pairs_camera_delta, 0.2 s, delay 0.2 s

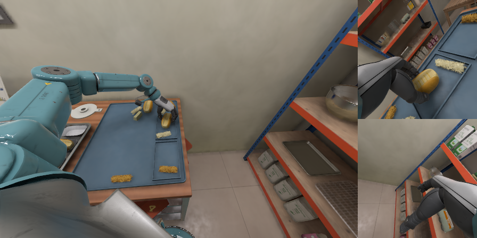R 460 93 225, 0 72 69, 52 -59 61, 96, tips 15 -12 123, 21 106 124, 4 106 125. L -62 1 656, 0 72 69, -98 -13 13, 46, tips 15 -12 125, 21 -73 125, 4 -72 125. Base. Head 32 44. Camera 494, 0 -72 -69

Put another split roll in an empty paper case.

R: position x=+0 y=+0 z=+0 | L: position x=-34 y=-46 z=-50 rotation rx=+0.1 ry=-3.9 rz=-3.9 grip=-16 thumb thumb_x=+0 thumb_y=-5 thumb_z=+0 index index_x=+0 index_y=+2 index_z=-1 middle middle_x=+0 middle_y=+2 middle_z=-1 | base forward=+0 left=+0 turn_left=+0.0 | head pan=-0.2 tilt=+0.1
